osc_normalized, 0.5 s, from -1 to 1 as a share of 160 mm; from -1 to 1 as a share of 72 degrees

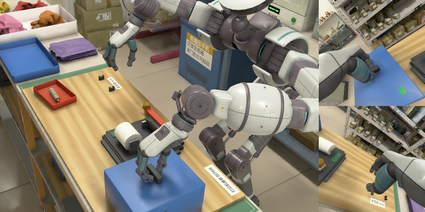R 665 -133 1050, 0 0 -100, 100 -10 0, 43, tips 21 26 153, 30 89 155, 6 89 154. L 845 405 1000, 0 0 -100, -100 3 0, 17, tips 21 -44 154, 30 -80 155, 6 -81 154. Base. Camera 1303 1100 1815, -46 -68 -57, -84 54 3

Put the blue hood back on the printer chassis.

[-0.008, -0.147, 0.022, 0.002, 0.000, 0.036, 0.28, 0.000, 0.000, 0.000, 0.000, 0.000, 0.000, 0.000, 0.000, 0.000, 0.000, 0.000, 0.000, 0.000, 0.000, 0.000, 1.00, 0.015, -0.126, -0.051, -0.006, 0.090, -0.028, 0.005, 0.055, -0.015, 0.000, 0.000, 0.000]
